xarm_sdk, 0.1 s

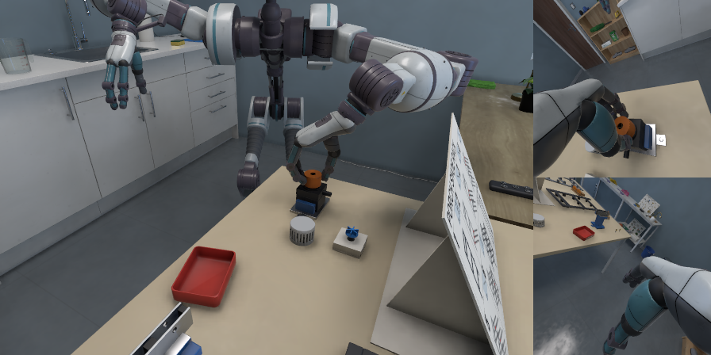R 593 -359 982, 0 0 -100, 100 0 0, 119, tips 21 -14 152, 30 130 154, 6 130 155. L 759 163 846, 0 2 -100, -14 99 2, 34, tips 22 -30 153, 35 -84 155, 8 -84 154. Base. Camera 1468 124 1240, -86 -9 -50, -11 99 0
right.set_servo_cartesian([593.4, -359.1, 982.4, 180.0, -0.1, 90.0])
right.set_gripper_position(850)
right.move_thumb(21.3, -13.5, 151.9)
right.move_index(30.0, 129.6, 153.6)
right.move_middle(5.7, 130.2, 154.5)
left.set_servo_cartesian([758.9, 163.0, 845.9, 179.0, 0.3, -172.2])
left.set_gripper_position(243)
left.move_thumb(21.8, -30.0, 153.0)
left.move_index(34.5, -84.4, 155.0)
left.move_middle(8.1, -84.4, 154.4)
base.move(0.0, 0.0, 0.0)

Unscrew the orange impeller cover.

right.set_servo_cartesian([593.5, -359.0, 982.4, 180.0, 0.0, 90.0])
left.set_servo_cartesian([759.1, 164.1, 846.9, 180.1, 0.8, -152.1])
left.set_gripper_position(137)
left.move_thumb(25.0, -61.3, 143.7)
left.move_index(31.9, -67.7, 150.5)
left.move_middle(7.8, -69.6, 149.0)
base.move(0.1, 0.2, 0.0)
